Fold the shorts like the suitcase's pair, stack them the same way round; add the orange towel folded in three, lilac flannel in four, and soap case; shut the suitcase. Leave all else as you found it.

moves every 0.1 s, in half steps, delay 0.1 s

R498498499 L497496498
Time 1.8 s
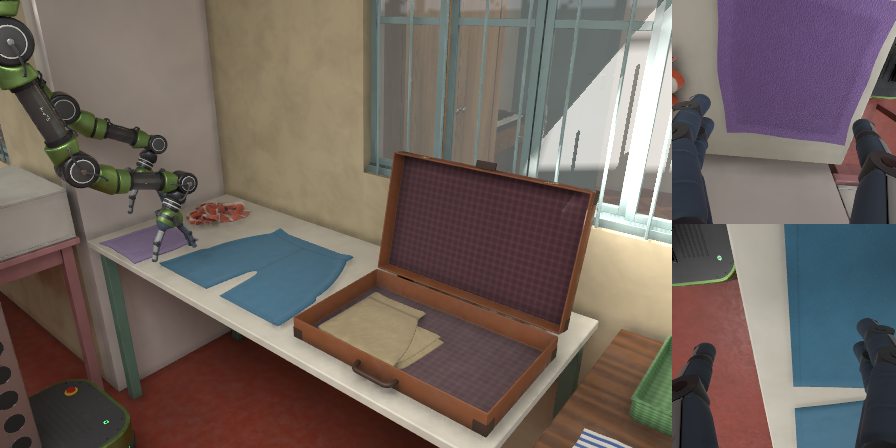C523 R361704683500600500565500576126t500425646i512574647m488574647e312618642 L316692761500600500435500424126t500575645i512426647m488426647e265592733

E490497
E465489
E431479
E401469
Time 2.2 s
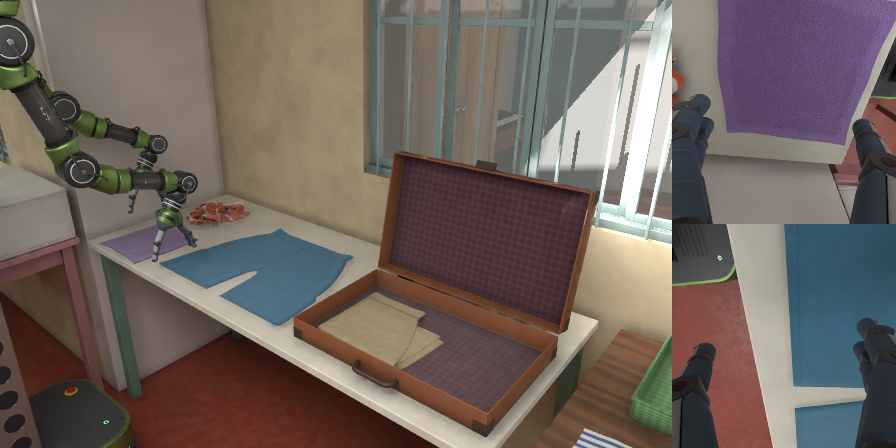C523 R361704683500600500565500576126t500425646i512574647m488574647e312618642 L316692761500600500435500424126t500575645i512426647m488426647e266591733

E384464
L494498498 E385464
E405470
E439481
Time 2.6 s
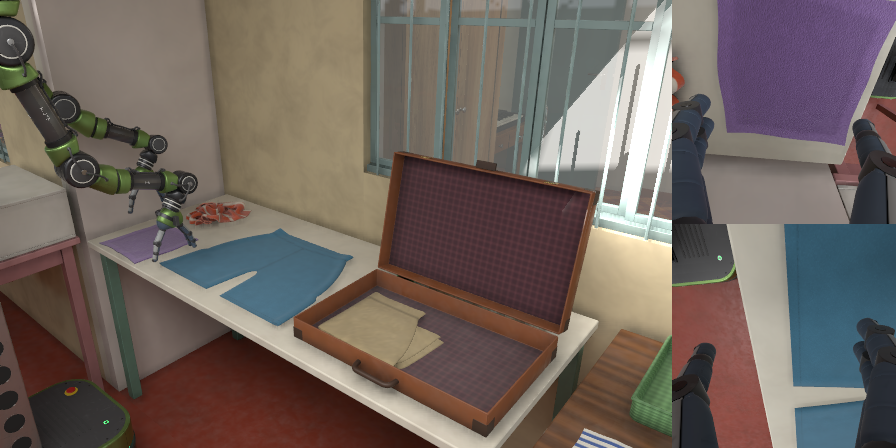C523 R361704683500600500565500576126t500425646i512574647m488574647e312618642 L316692761500600500435500424126t500575645i512426647m488426647e266591733

L496496498
hold
hold
hold
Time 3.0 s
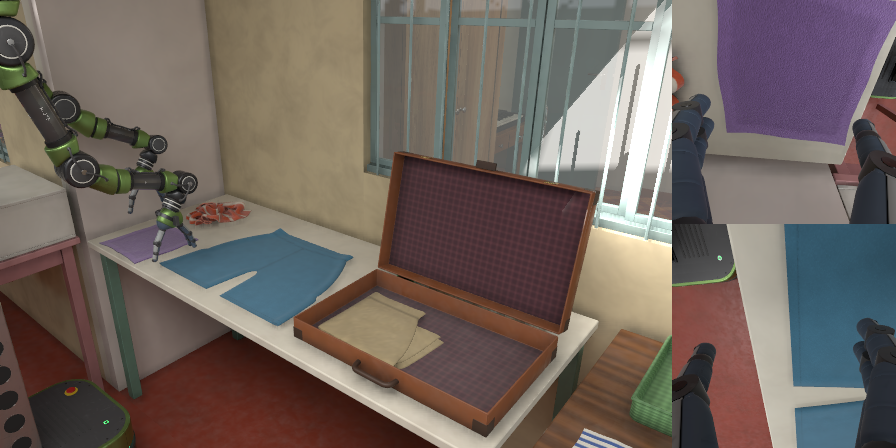C523 R361704683500600500565500576126t500425646i512574647m488574647e312618642 L316692761500600500435500424126t500575645i512426647m488426647e266591733

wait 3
B500497500
B500491500
B500483500
B500475500
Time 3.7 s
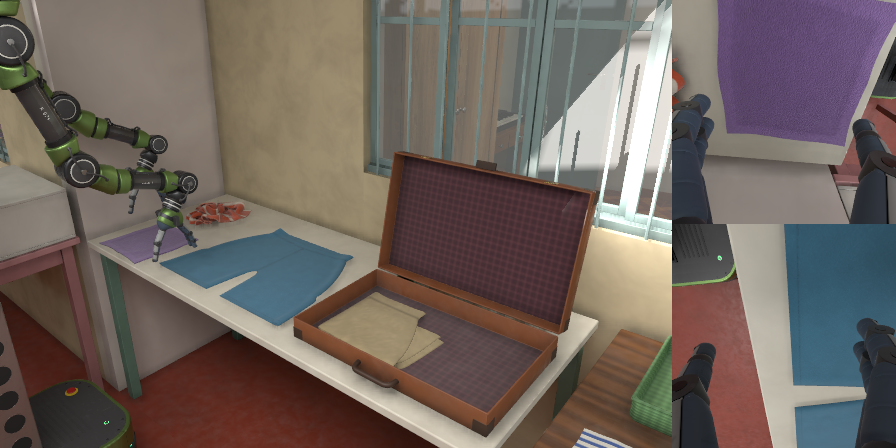C523 R362704682500600500565500576126t500425646i512574647m488574647e315618639 L317692760500600500435500424126t500575645i512426647m488426647e268591731

B500469500
B500463500
B500457500
B500451500
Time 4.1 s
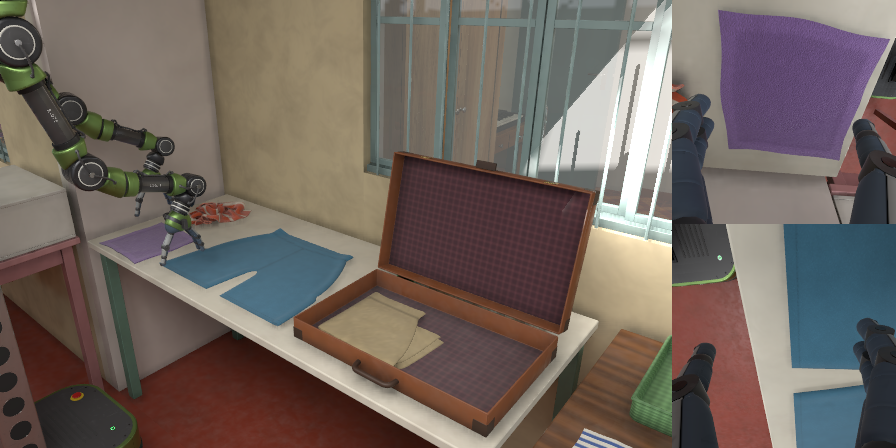C523 R374704672500600500565500576126t500425646i512574647m488574647e327618629 L328692750500600500435500424126t500575645i512426647m488426647e280591721

B500447500
B500443499
B500440499
B500438500
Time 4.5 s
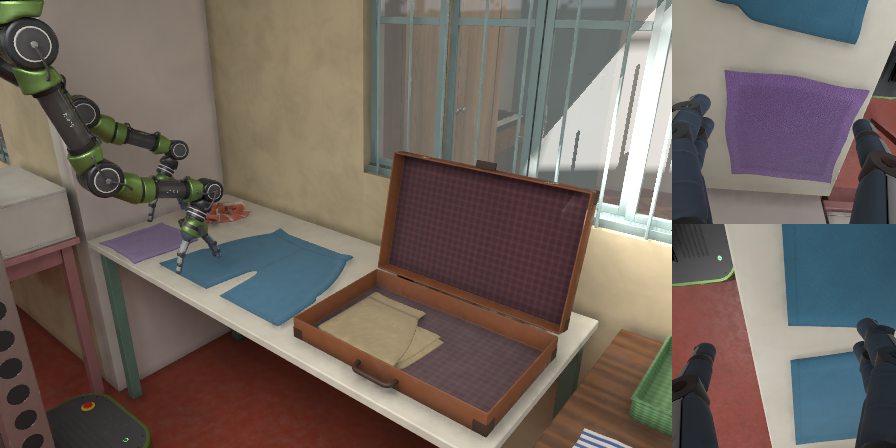C523 R391704657500600500565500576126t500425646i512574647m488574647e346618613 L346692735500600500435500424126t500575645i512426647m488426647e299591705

B500436500
B500435500
B500435500
B500436500
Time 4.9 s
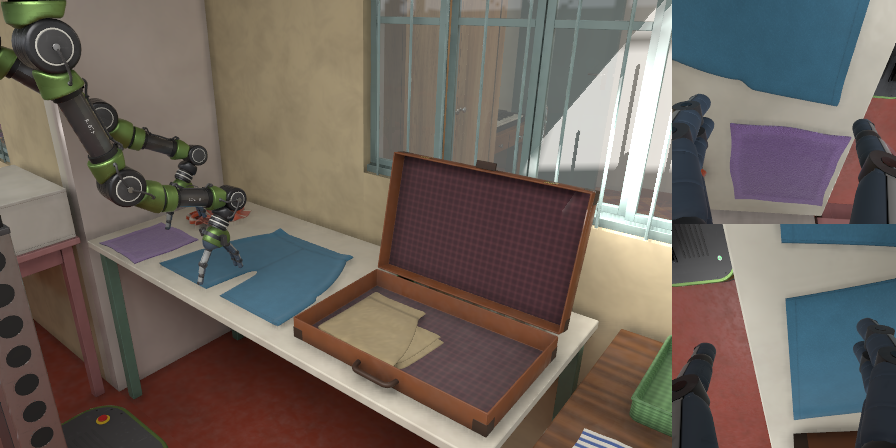C523 R416704636500600500565500576126t500425646i512574647m488574647e367618595 L371692714500600500435500424126t500575645i512426647m488426647e320591687

B500438500
B500441500
B500444499
B500448499
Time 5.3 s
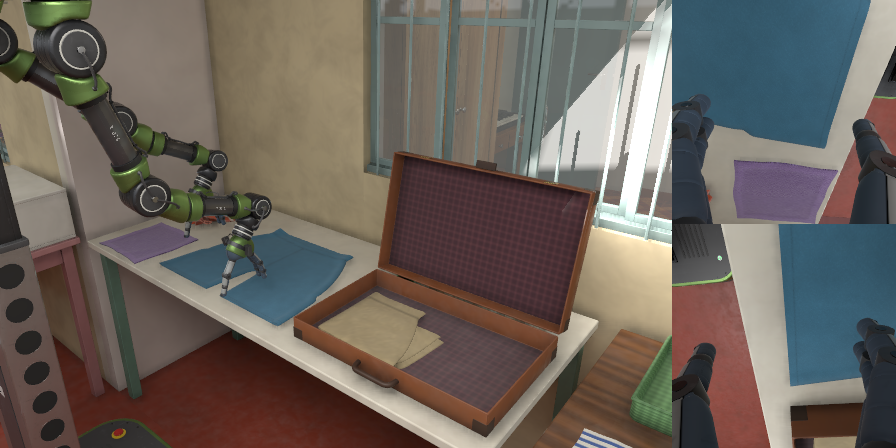C523 R436704619500600500565500576126t500425646i512574647m488574647e387618578 L391692697500600500435500424126t500575645i512426647m488426647e340591670

B500453500
B500458500
B500464500
B500471500
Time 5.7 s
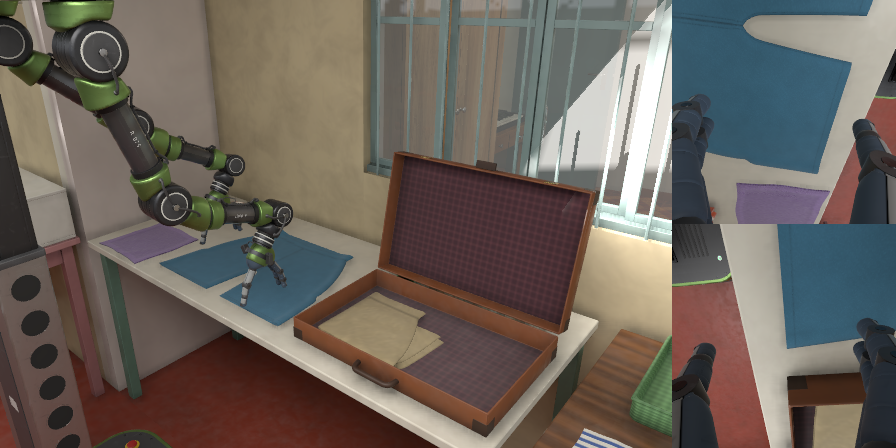C523 R449704608500600500565500576126t500425646i512574647m488574647e401618566 L404692686500600500435500424126t500575645i512426647m488426647e355591657

B500478500
B500484500
B500492500
hold
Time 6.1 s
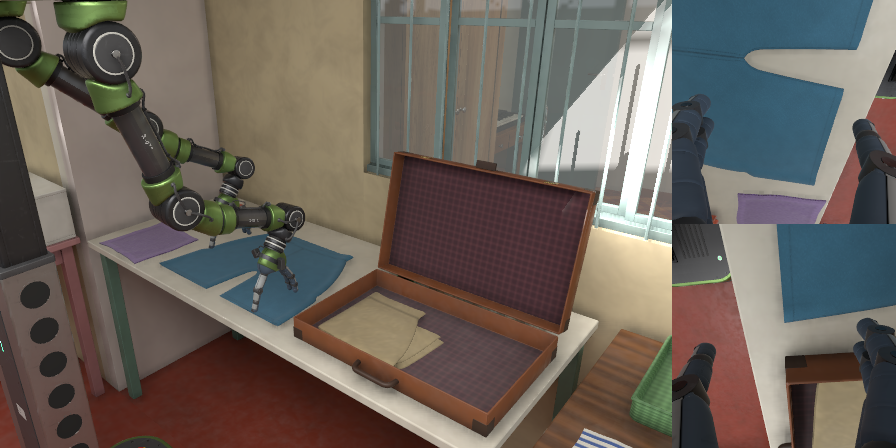C523 R455704602500600500565500576126t500425646i512574647m488574647e406618561 L410692680500600500435500424126t500575645i512426647m488426647e360591653

hold
E502500
E518502
E547505
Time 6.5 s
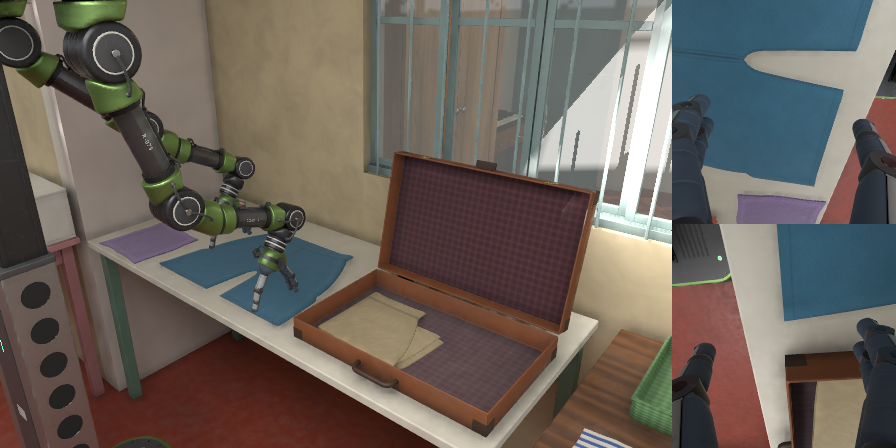C523 R455704603500600500565500576126t500425646i512574647m488574647e406618561 L410692681500600500435500424126t500575645i512426647m488426647e360591653

E582509
E609513
E621514
E615514
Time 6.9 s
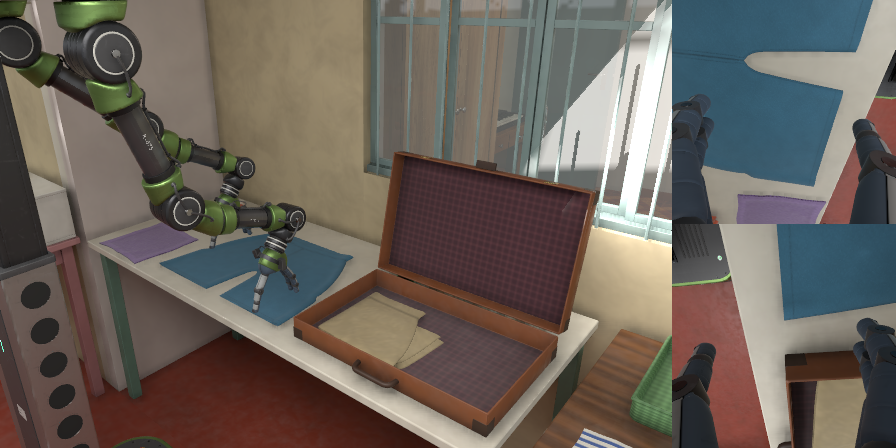C523 R455704602500600500565500576126t500425646i512574647m488574647e406618561 L410692680500600500435500424126t500575645i512426647m488426647e360591653

E592511
E558507
hold
hold
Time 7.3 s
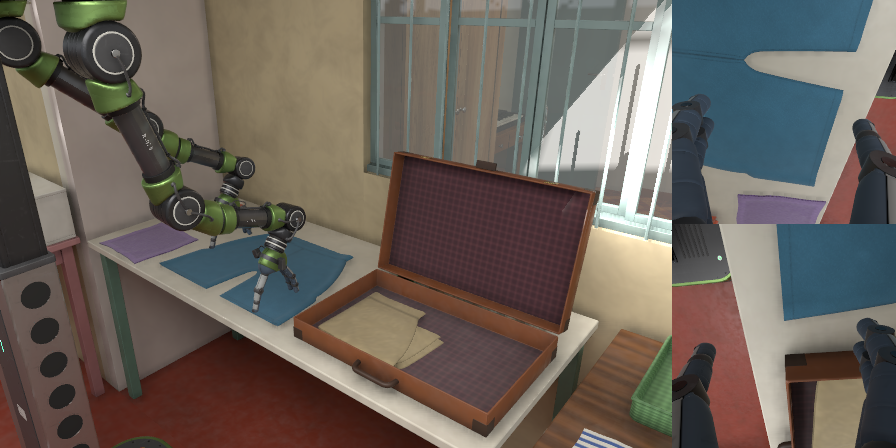C523 R455704603500600500565500576126t500425646i512574647m488574647e406618561 L410692681500600500435500424126t500575645i512426647m488426647e360591653

hold
hold
hold
hold
R491498511501502496500t500501500 L493498510503494500500t500499500i500501500m500501500
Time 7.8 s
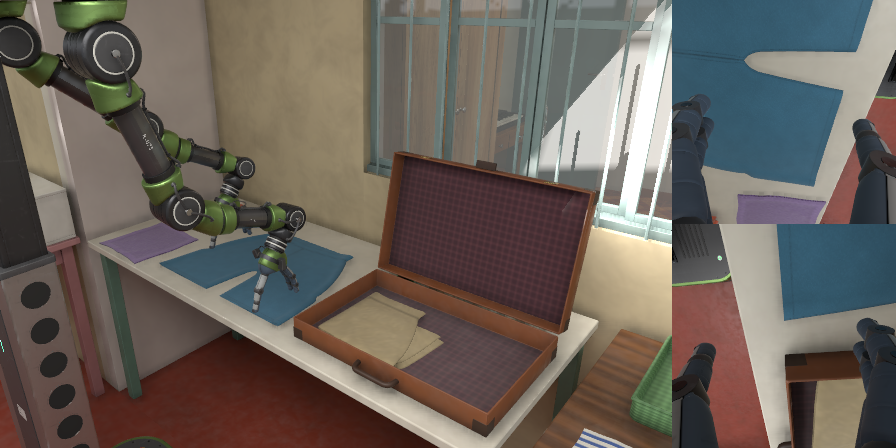C523 R455704602500600500565500576126t500425646i512574647m488574647e406618561 L410692681500600500435500424126t500575645i512426647m488426647e360591653

R486500525502504491500t500506502i500496501m500496501 L490502520506484499500t500494503i500505502m500505502
R477500543504506485500t500503500i500497500m500497500 L483504535510474497500t500497500i500503500m500503500
R469500554506508482500t500509503i500493502m500493502 L478506546512466497500t500492503i500507502m500507502
R461498561509508482500t500500499i500499499m500499499 L473506552515460497500t500500498i500501499m500501499
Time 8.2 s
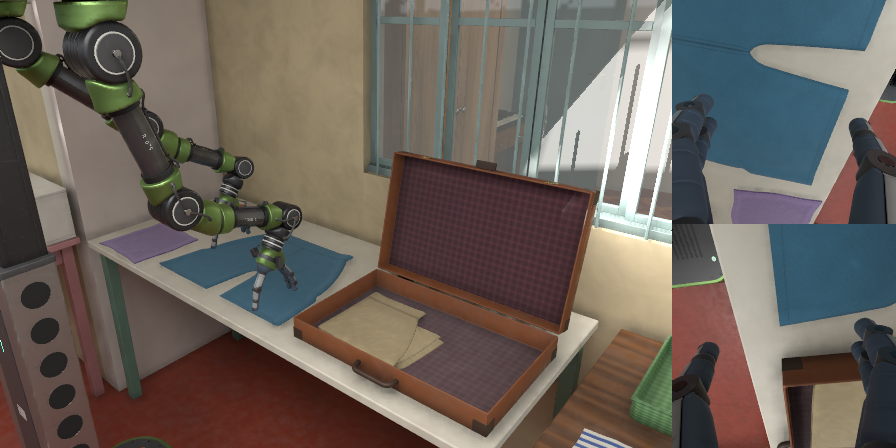C523 R453705608506600501567495574124t500429647i512570647m488570647e404618562 L409693685500600504443503418124t500571647i512430647m488430647e357593654

R457498560509510482500t500504501i500497501m500497501 L471506554515458497500t500498501i500502501m500502501
R457496560511512483500t500515503i500488503m500488503 L471506551515458497500t500486503i500510503m500510503
R452496556511512483500t500501498i500497499m500497499 L471504551514460498500t500498499i500502499m500502499
R449494554511512486500t500497497 L469504547512460497500t500502497
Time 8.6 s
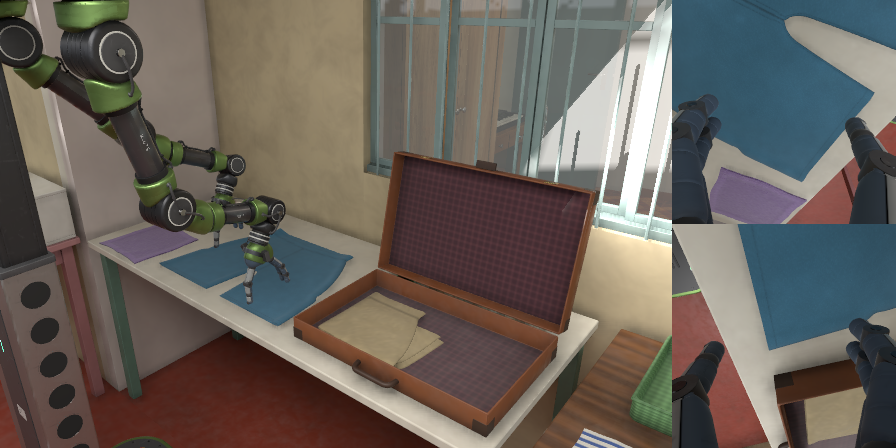C523 R446704619517598506570483569106t500440649i512562649m488562649e399619561 L404695695500599513466512407109t500562649i512436649m488436649e350597655

R445494551513514487500t500495497i500503498m500503498 L469502547511458499500t500505496i500497497m500497497
R442492549511514489500t500500499 L467502543510458497500t500499499i500501499m500501499
R438492545512514491500t500511502i500492501m500492501 L464500543510458497500t500496500i500504500m500504500
R437492543512514491500t500502500i500498500m500498500 L462500539510458497500t500495500i500505500m500505500
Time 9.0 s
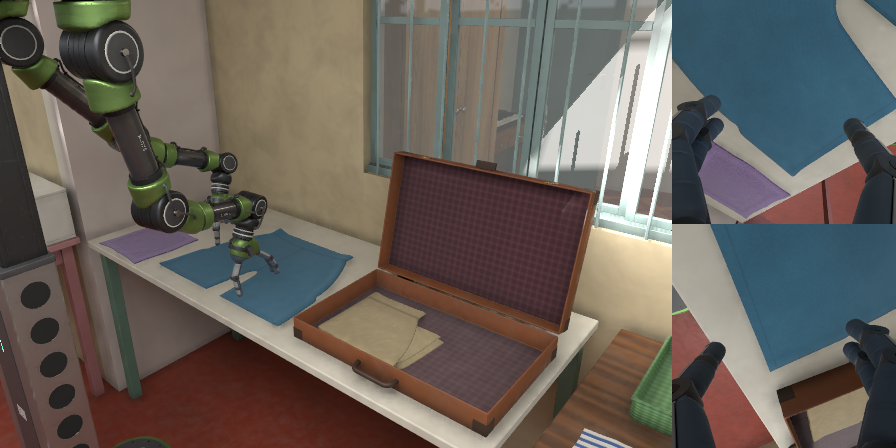C523 R436703629527596510574473561111t500436646i512564647m488564647e395620560 L399695704496598519492518402112t500565646i512436647m488436647e345600656

R434492540512516494500t500503499i500497499m500497499 L461500538510458497500t500496500i500504500m500504500
R432490536511516496500t500501499i500498499m500498499 L462498536508458496500t500496500i500504500m500504500
R428490531512516497500t500503499i500497499m500497499 L462500534507458498500t500493501i500505501m500505501
R427490527511516499500t500503500i500496500m500496500 L462498534507456498500t500497500i500503500m500503500
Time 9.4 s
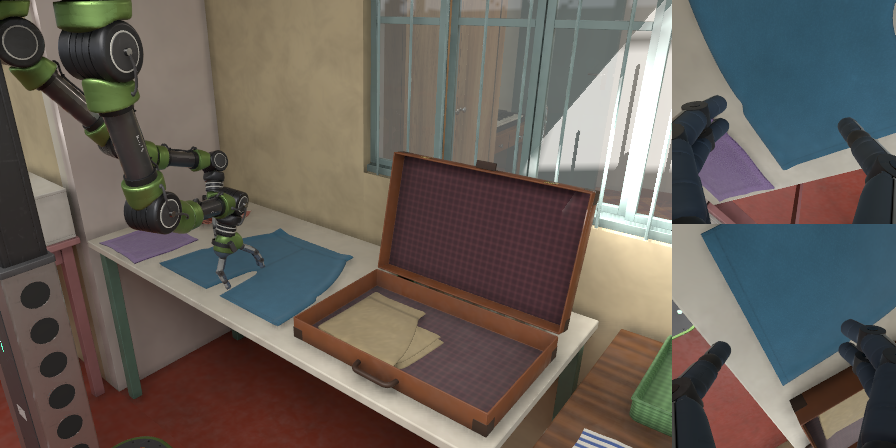C523 R425702636532594514578466552100t500441646i512558647m488558647e391621559 L392696711493597522518523404101t500559646i512441647m488441647e339604656

R425490523510516500500t500509501i500494501m500494501 L460498530505456496500t500496500i500504500m500504500
R423490522512516501500t500503500i500497500m500497500 L460496530505458496500t500484500i500512500m500512500
R419490516510516503500t500507500i500494500m500494500 L459496527504458495500t500497500i500504500m500504500
R417490512509516504500t500518499i500485500m500485500 L461496525504458495500t500498500i500502500m500502500
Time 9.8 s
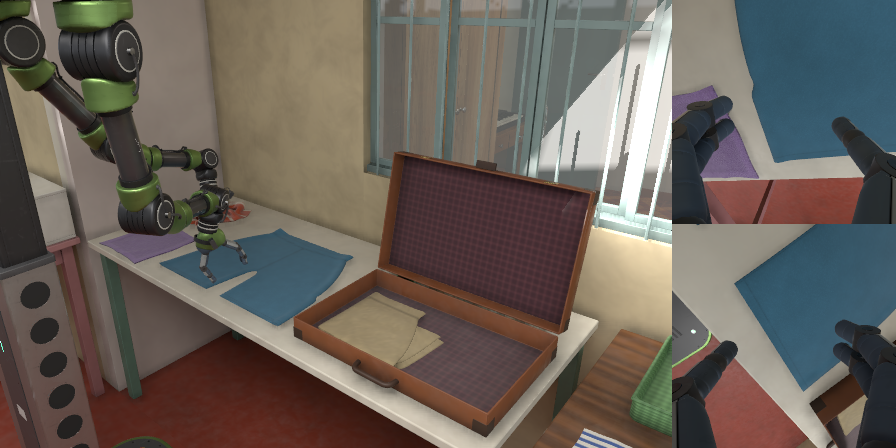C523 R411700641534593516583462541089t500447646i512553647m488553647e388621556 L385695717488597523543526414081t500548646i512450647m488450647e333606656

R417488510508516506500t500503500i500496500m500496500 L460494522504456495500t500494499i500506500m500506500
R415488505508518506500t500504500i500495500m500495500 L460494520502456494500t500500499i500502499m500502499
R414488500507518508500t500495500i500501500m500501500 L460494520501458496500t500494500i500505500m500505500
R412488496505518509500 L461494518501458496500t500502500i500501500m500501500
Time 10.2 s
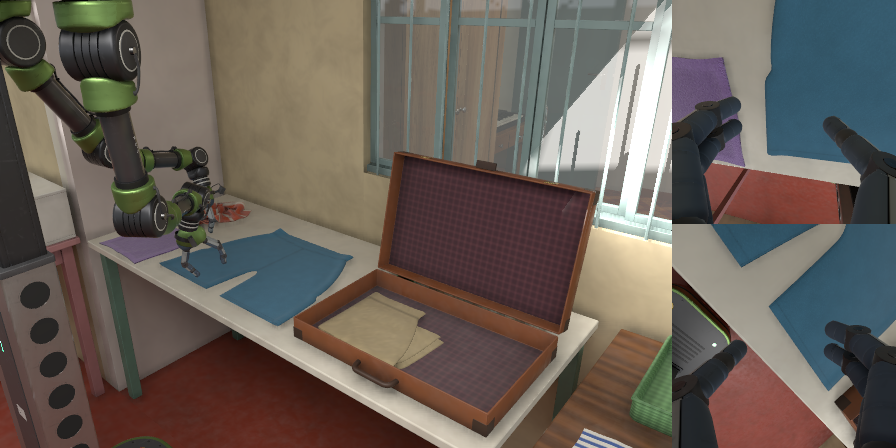C523 R394698643533593517589464529073t500455646i512545647m488545647e386622553 L377695722485597520568525431076t500546646i512454647m488454647e328609654

R412488493506516512500t500500499 L462494516499458494500t500499500i500503500m500503500
R412488490505516514500t500506499i500497499m500497499 L462492514500458493500t500496500i500503500m500503500
R411488485503516512500t500503500 L460492512499458492500t500497500
R409488481502518514500t500506500i500495500m500495500 L461490511499458492500t500493500i500505500m500505500
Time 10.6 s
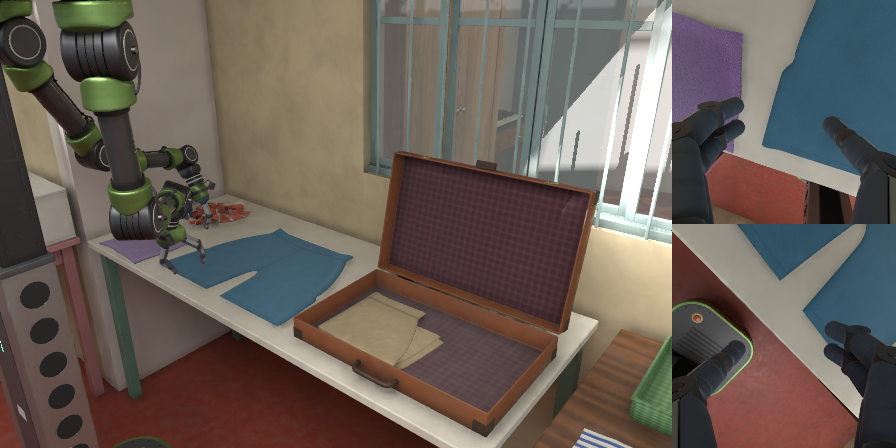C523 R378696641528595516593469518068t500458645i512543646m488543646e385622550 L370694725484598515585521452069t500543646i512457647m488457647e323611652

R408486475501518516500t500514498i500489499m500489499 L464490510499458492500t500485498i500512499m500512499
R408486472499518517500t500503500i500497500m500497500 L466490509499458492500t500497500i500502500m500502500
R409486468498516516500t500508499i500492499m500492499 L466488509497458490500t500491498i500509499m500509499
R410486463495516516500t500495501i500501501m500501501 L465488506496458489500t500505500i500499500m500499500
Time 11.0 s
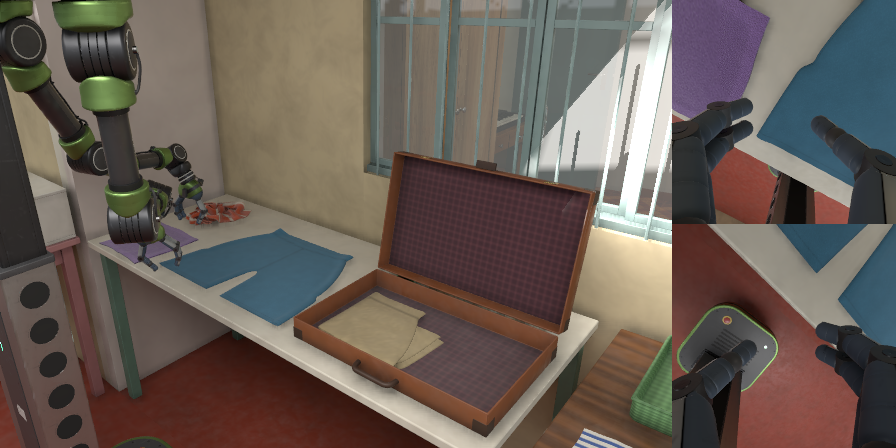C523 R363694638522597513597477508055t500465645i512537646m488537646e385622547 L364692727486598511595516472054t500535645i512463647m488463647e319614650

R409484461494516518500t500499501i500500501m500500501 L468488506496458489500t500502500i500501500m500501500
R410482456494516518500t500497501i500500501m500500501 L468488506496458489500
R409482451493514520500t500502500i500497500m500497500 L469486504496458489500
R410482446490514520500t500507499i500495499m500495499 L469484504497460488500t500494500i500505500m500505500
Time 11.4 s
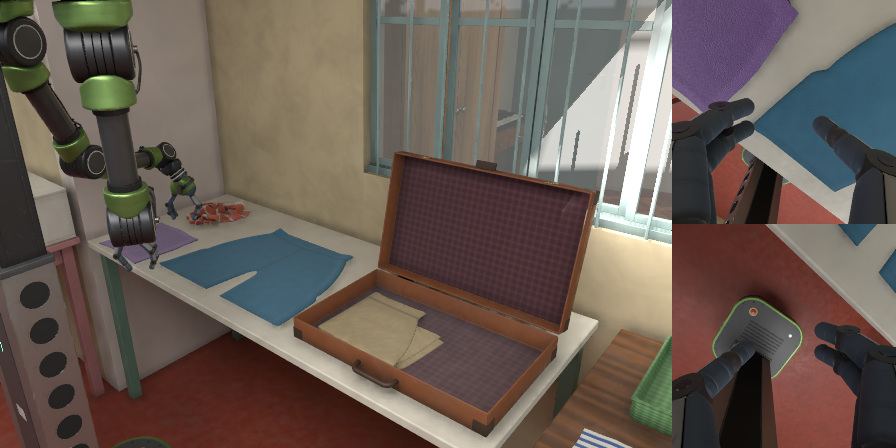C523 R346691631513599508599487499055t500464646i512536647m488536647e385622544 L358691728491600504600509498054t500536645i512465646m488465646e314615647

R415480447490514520500t500503500i500497500m500497500 L470484502495462486500t500497500i500503500m500503500
R428482452489512517500t500507499i500494499m500494499 L478484503497468488500t500491499i500507499m500507499
R446486461492508514500t500499500i500499500m500499500 L483488502496476492500t500501500i500501500m500501500
R470492477i500501500m500501500 L491492498498486496500
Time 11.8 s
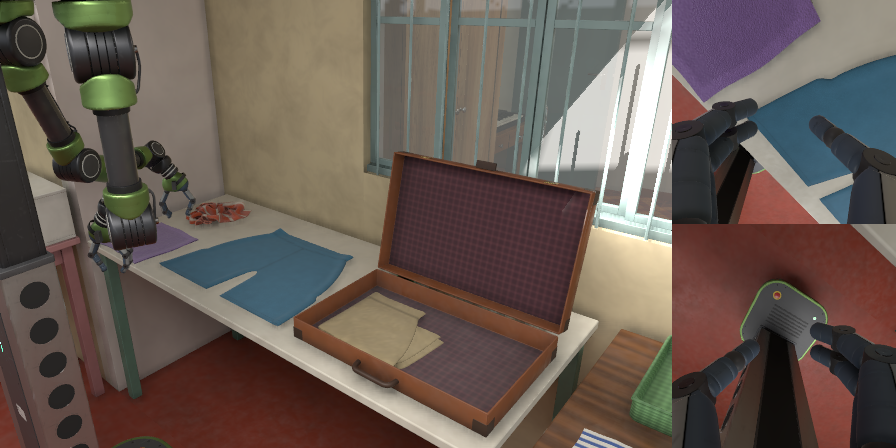C523 R330688621502600501600498491043t500470645i512530646m488530646e386622542 L353688729499600500598501522043t500530645i512470646m488470646e311617644

hold
L500498497
Li500499500m500499500
hold
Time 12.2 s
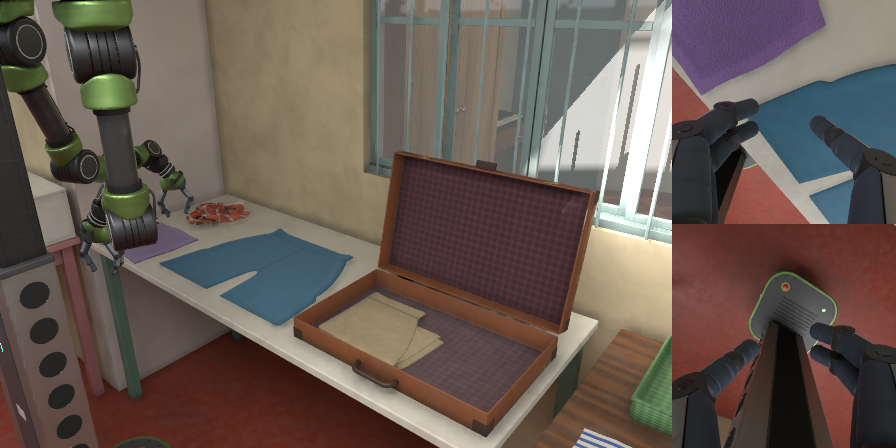C523 R329688620500600500600500491047t500467645i512532646m488532646e386622542 L353688729500600500597500525048t500533645i512468646m488468646e311617644

hold
hold
R499500494 L501496496
R500498493 L500496493
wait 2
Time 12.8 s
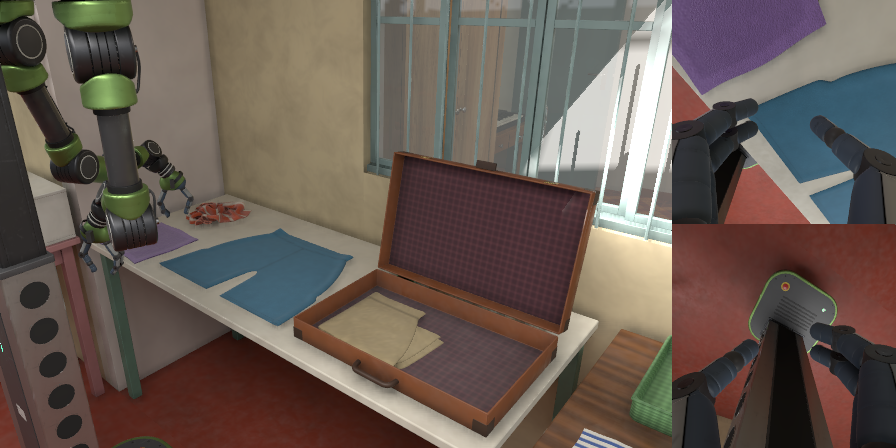C523 R329687619500600500600500491047t500467645i512532646m488532646e386622542 L353687729500600500597500525048t500533645i512468646m488468646e311617643

hold
hold
B501503496
B503510489
B505519479
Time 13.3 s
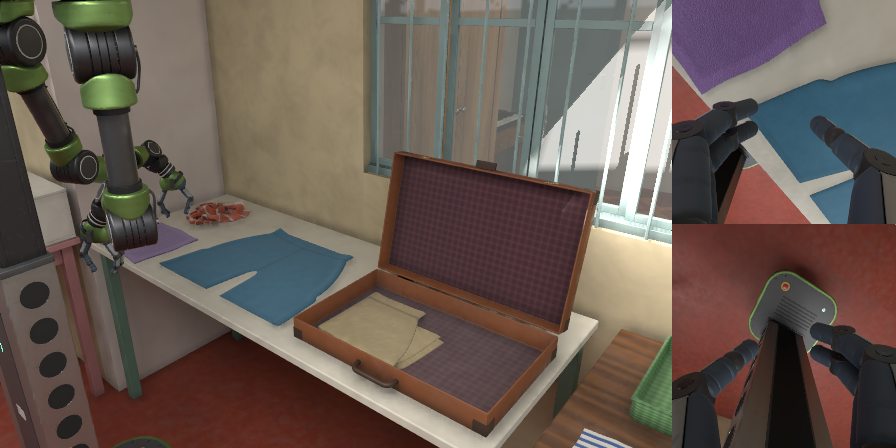C523 R329687620500600500599500489047t500467645i512532646m488532646e385622542 L355687729499600500597501523048t500533645i512468646m488468646e311617645

B508527470
B510534462
B513540456
B515546449
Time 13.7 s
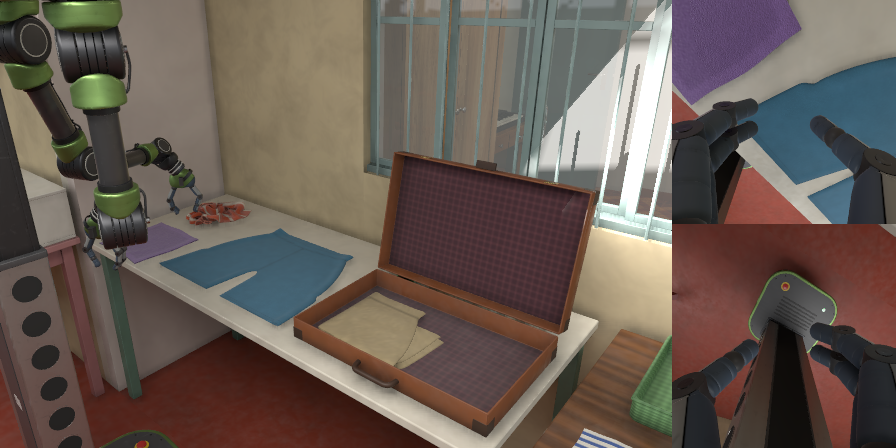C523 R327687633500600500598500479047t500467645i512532646m488532646e375622549 L365687739499600500599501512048t500533645i512468646m488468646e312617659

B517551443
B518555438
B519558435
B520560433
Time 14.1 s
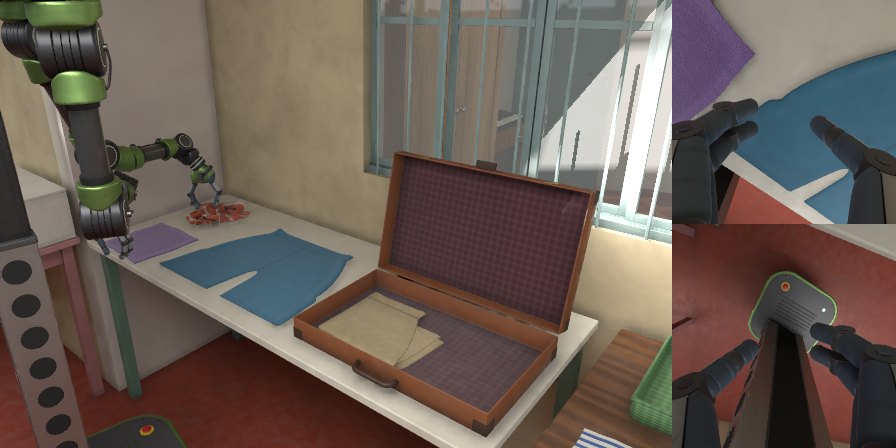C523 R328687654500600500592500461047t500467645i512532646m488532646e359622563 L384687751499600500600501494048t500533645i512468646m488468646e318617683

B520560432
B521560431
B520560432
B519558435
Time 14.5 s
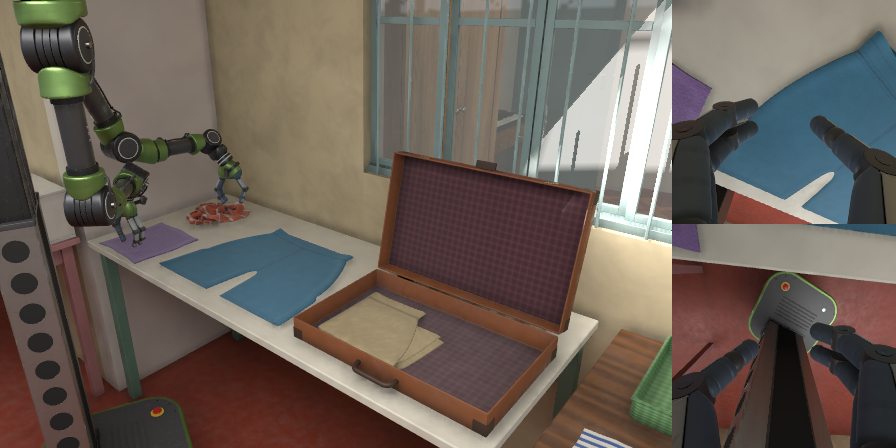C523 R332687675500600500584500445047t500467645i512532646m488532646e345622581 L405687760500600500597500476048t500533645i512468646m488468646e330617707

B518554439
B517550444
B514545449
B512539456
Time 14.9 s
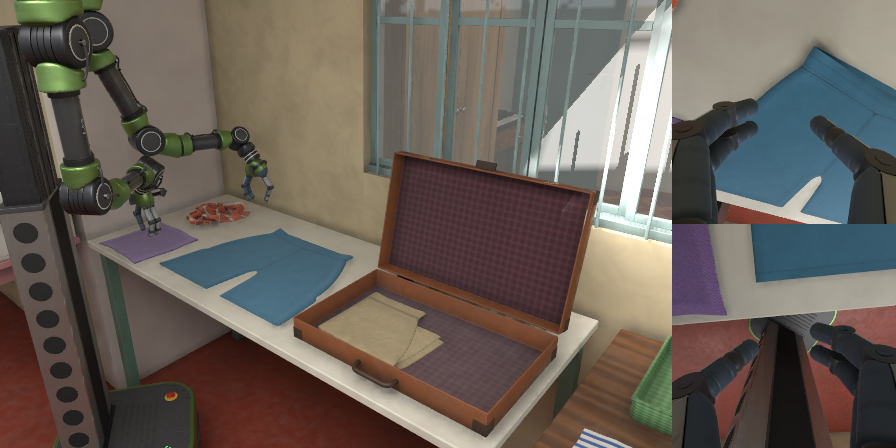C523 R342687696500600500571500430047t500467645i512532646m488532646e337622599 L430688765499600500590501457048t500533645i512468646m488468646e343617725

B510533464
B508526472
B505518480
B503510489
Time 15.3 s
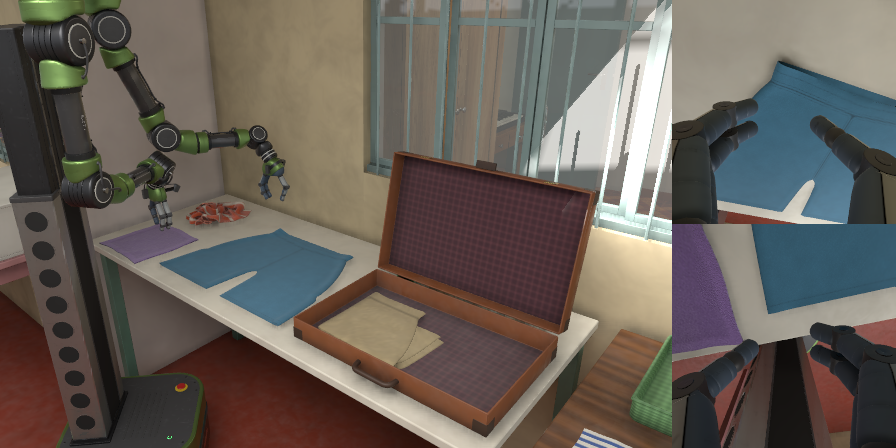C523 R347687704500600500565500424047t500467645i512532646m488532646e334622608 L441688766499600500587501450048t500533645i512468646m488468646e351617734

hold
hold
hold
hold
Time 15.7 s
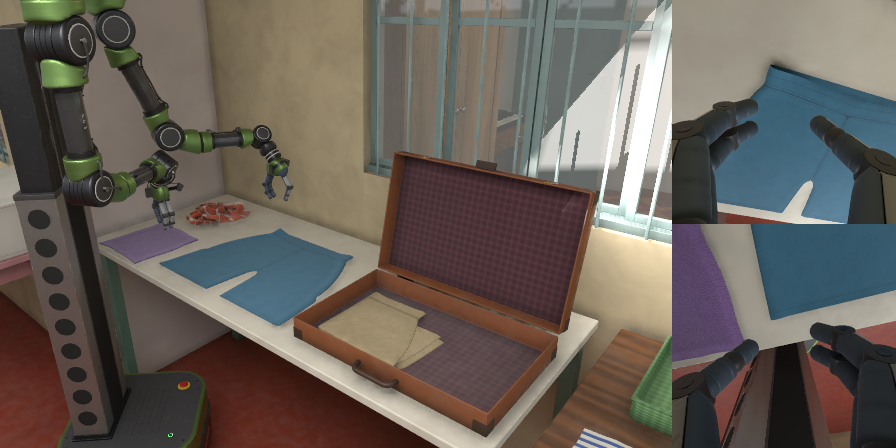C523 R348687705500600500564500423047t500467645i512532646m488532646e334622609 L442687765499600500586501449048t500533645i512468646m488468646e352617734

hold
L500500502
hold
hold
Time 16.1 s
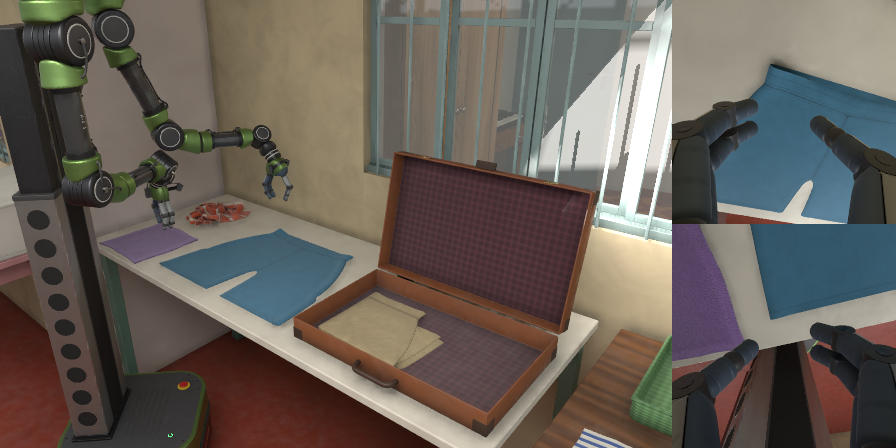C523 R348687705500600500564500423047t500467645i512532646m488532646e334622609 L443688765499600500586500449048t500533645i512468646m488468646e352617734

hold
L497498496
R498506498e500508500 L498506498e502506502
R498520498e500522502 L498520498e502520502
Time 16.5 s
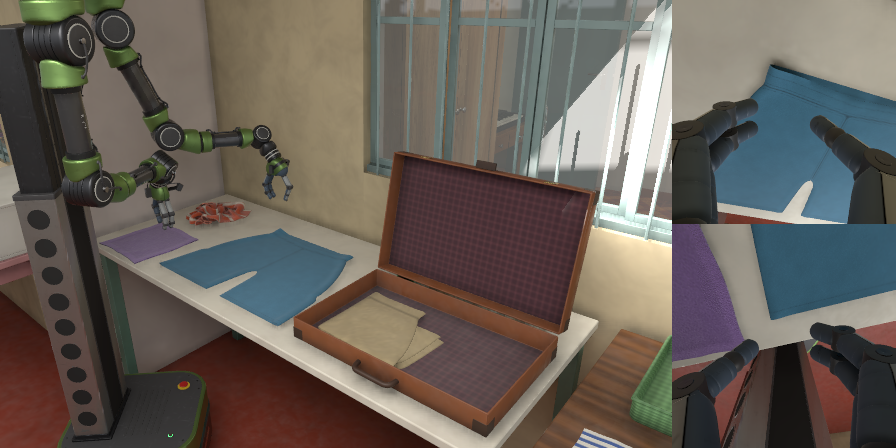C523 R348687705500600500564500423047t500467645i512532646m488532646e334622609 L443687765499600500586501449048t500533645i512468646m488468646e352617734

R500538500e500538502 L498536498e502536500
R500554498e500546502 L500552498e502546502
R500560498e500550502 L500558498e502548502
R498556498e500550500 L498556498e502548502
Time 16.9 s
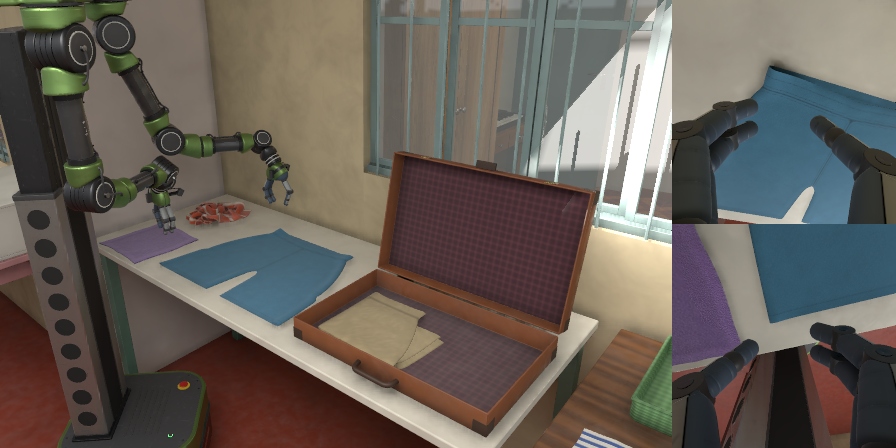C523 R348695705500600500564500423047t500467645i512532646m488532646e334630609 L443695765499600500586501449048t500533645i512468646m488468646e353625735

R498550498e500550500 L498548498e500548500
R498546498e500550500 L498544498e500550500
R498546498e500550500 L498544498e500550500
R498548498e500550500 L498546498e502550500
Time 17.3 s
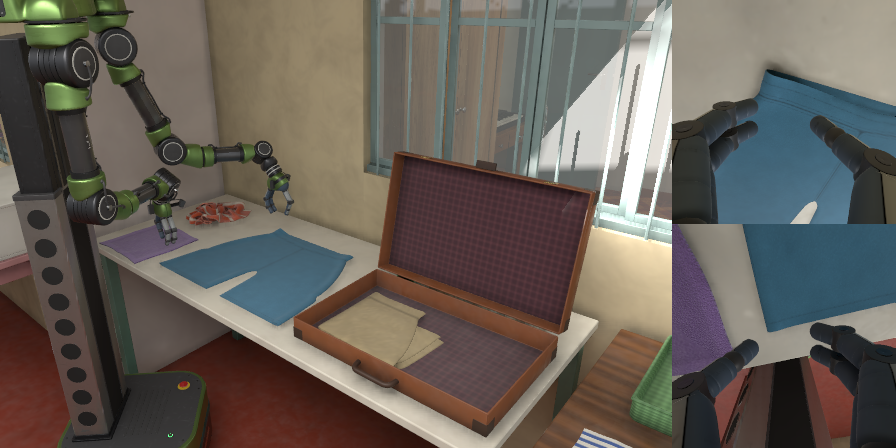C523 R348706705500600500564500423047t500467645i512532646m488532646e334639609 L443706765499600500586500449048t500533645i512468646m488468646e353634735

R498542498e500550500 L500542498e500550500
R498530498e500544498 L500528498e500544500
hold
L498502498
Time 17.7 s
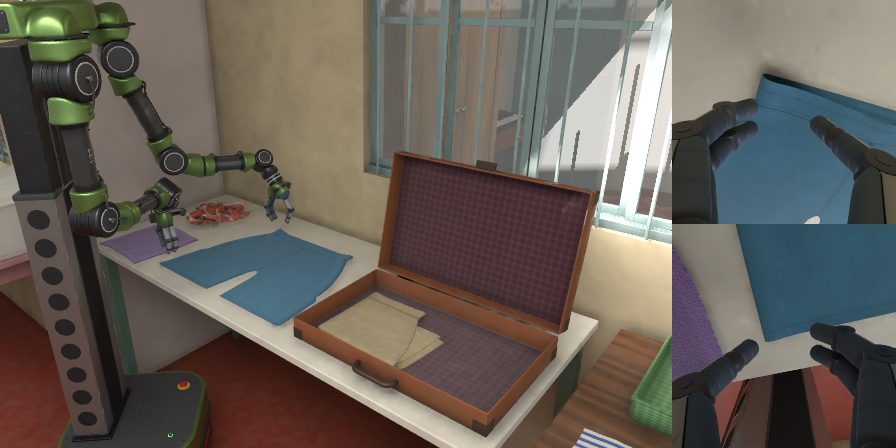C523 R348712705500600500564500423047t500467645i512532646m488532646e334647609 L443711765500600500586500449048t500533645i512468646m488468646e352641734

hold
hold
hold
E501500
E517506
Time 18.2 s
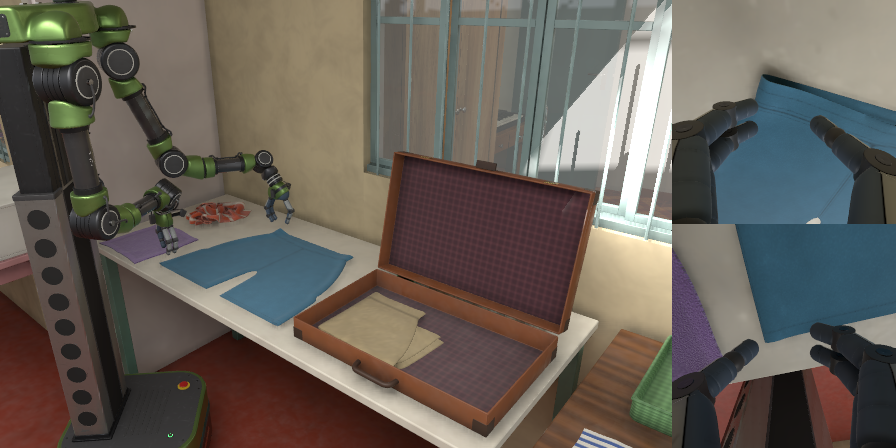C523 R348712705500600500564500423047t500467645i512532646m488532646e334647609 L443712765499600500586500449048t500533645i512468646m488468646e352641734

E545518
E575531
E592538
E587536
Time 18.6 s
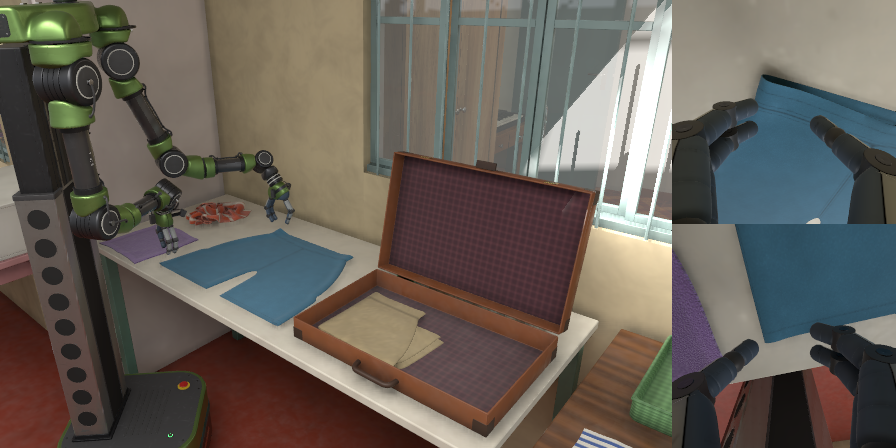C523 R348712705500600500564500423047t500467645i512532646m488532646e334647609 L443712765499600500586500449048t500533645i512468646m488468646e352641734

E562525
hold
hold
hold
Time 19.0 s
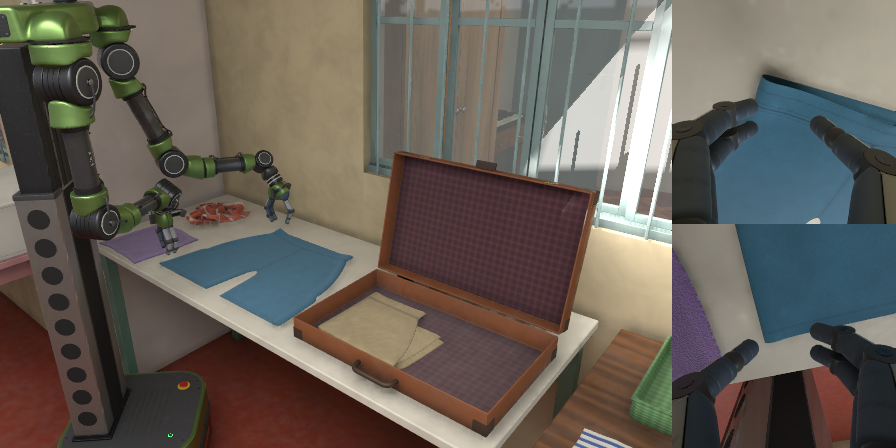C523 R348712705500600500564500423047t500467645i512532646m488532646e334647609 L443712765499600500586500449048t500533645i512468646m488468646e352641734

hold
hold
hold
R497504501 L494500500500502500500
R495510502500498500500 L491504501500506500500
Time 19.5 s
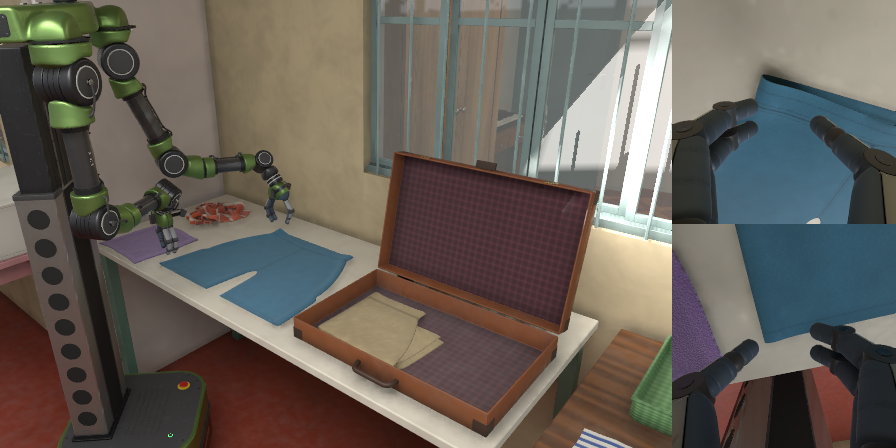C523 R348712705500600500564500423047t500467645i512532646m488532646e334647609 L443712765499600500586501449048t500533645i512468646m488468646e352641734

R494518506500496500500 L488512504500512500500
R492522506500494500500 L486518504501516498500
R494528506500492500500 L486524504501516498500
R495528502 L489526502501516498500
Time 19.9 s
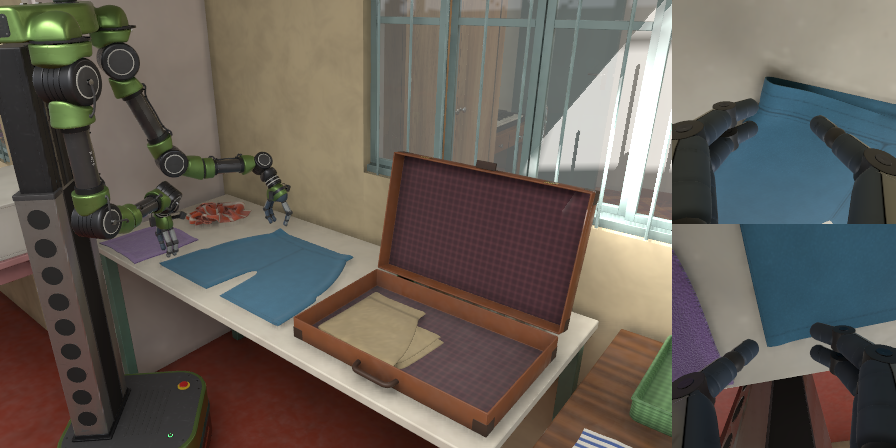C523 R347717707500600500567500426047t500467645i512532646m488532646e334647611 L440716766500600500581500441048t500533645i512468646m488468646e352641735

R496528501500494500500 L493528502500514500500
R496526499 L497528501500510500500
R498520499 L498524499500508500500
R498516499503498499500 L498518499
